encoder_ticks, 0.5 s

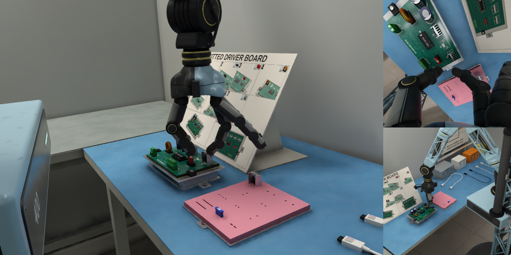R joints -44 30 -7 125 10 26 55, 464 323 867, -1 1 -100, 90 -44 -1, 21, tips 0 -23 176, 30 124 158, 0 21 178, -30 124 156. Torso joints 489. Camera 210 -304 1098, 34 90 -27, 93 -37 -7
1543,2384,1967,3475,2163,2340,2672,21,0,-23,176,30,124,158,0,21,178,-30,124,156,489

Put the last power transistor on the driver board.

1710,2361,2140,3529,1946,2313,2144,21,0,-23,176,30,125,157,0,21,178,-30,125,156,489
